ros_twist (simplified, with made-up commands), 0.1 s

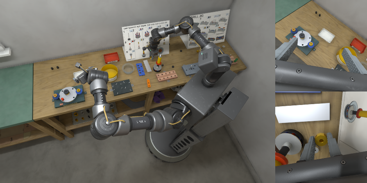R 602 -240 69, 0 0 -100, 94 -34 0, 28. L 651 418 410, 76 0 -65, 0 -100 0, 108. Base. Camera 36 618 1244, 30 -37 -88, -72 -69 4

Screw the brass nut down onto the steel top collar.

right_twist: {linear: {x: 0.097, y: 0.086, z: 0.154}, angular: {x: 0.01, y: -0.01, z: -0.15}}
right_gripper: {position: 0.000}
left_twist: {linear: {x: 0.000, y: 0.000, z: 0.000}, angular: {x: 0.00, y: 0.00, z: 0.00}}
left_gripper: {position: 0.108}
cmd_vel: {linear: {x: 0.000, y: 0.000}, angular: {z: 0.00}}
